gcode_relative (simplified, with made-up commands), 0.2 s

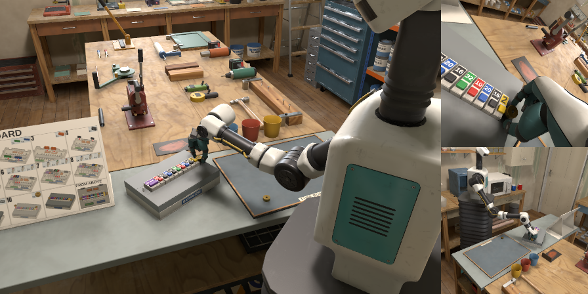R 616 -357 74, -1 0 -100, 97 -23 -1, 17, tips 15 24 124, 15 70 126, 7 43 73, -10 41 65, -21 39 59. Base. Camera -37 539 812, 45 -72 -53, -85 -53 -1

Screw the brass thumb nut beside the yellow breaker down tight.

G91 G1 X0.7 Y-1.1 Z0.3 A-0.1 B0.3 C15.7 S16.7
